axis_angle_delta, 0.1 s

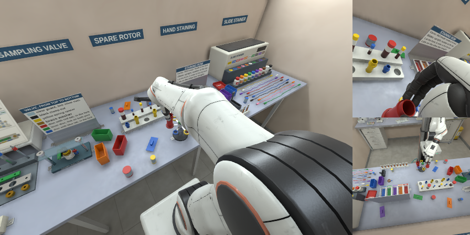R 493 -140 183, 2 -6 -100, 76 -65 5, 27, tips 21 42 176, 33 90 178, 9 90 179, -15 60 80, -31 59 72. Base. Head -32 45. Camera 10 113 702, 60 -37 -70, -52 -85 0

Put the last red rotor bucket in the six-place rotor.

position: 0.0 0.0 -2.9; rotation: 0.94 -0.25 0.22 0.2; gripper: 1.2; thumb: 0.3 2.4 -0.7; index: -0.2 -1.2 -0.4; middle: 0.0 -1.5 -0.6; ring: 0.0 0.0 0.0; little: 0.1 0.0 0.1
base: 0.0 0.0 0.0
